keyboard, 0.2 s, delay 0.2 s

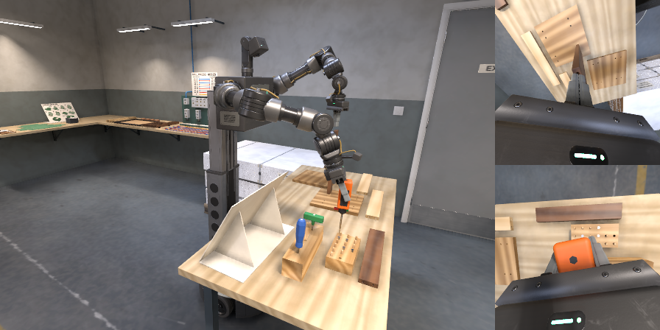R 367 404 920, 41 90 -13, -31 0 -95, 42. L 467 223 1431, 1 100 -1, -45 1 89, 0. Base. Camera 636, 0 30 95, 100 -1 0

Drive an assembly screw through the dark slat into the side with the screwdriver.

R> f7 w1 x10 L> z5
